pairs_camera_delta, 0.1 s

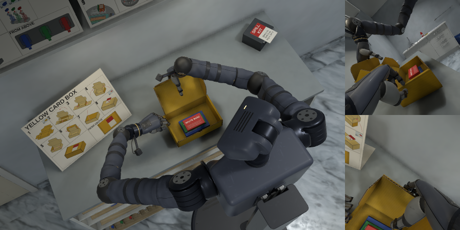R 17 -129 1704, 16 64 75, -40 -65 64, 86, tips 15 -4 125, 21 97 125, 4 97 126, -12 98 122, -27 96 106. L -32 53 1748, 56 10 82, -68 62 39, 1, tips 16 -37 122, 16 -63 125, 6 -44 69, -10 -41 61, -21 -40 55. Base. Camera 2530, -9 -41 -91

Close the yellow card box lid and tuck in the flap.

R: position x=+14 y=+21 z=-31 rotation rx=+0.6 ry=-0.3 rz=+0.1 grip=-1 thumb thumb_x=+0 thumb_y=+0 thumb_z=+0 index index_x=+0 index_y=+0 index_z=+0 middle middle_x=+0 middle_y=+0 middle_z=+0 ring ring_x=+0 ring_y=+0 ring_z=+0 little little_x=+0 little_y=+2 little_z=-1 | L: position x=-1 y=+2 z=+2 rotation rx=-0.2 ry=-0.2 rz=+0.2 grip=-1 thumb thumb_x=+0 thumb_y=+0 thumb_z=+0 index index_x=+1 index_y=+5 index_z=-1 middle middle_x=+0 middle_y=+0 middle_z=+0 ring ring_x=+0 ring_y=+0 ring_z=+0 little little_x=+0 little_y=+0 little_z=+0
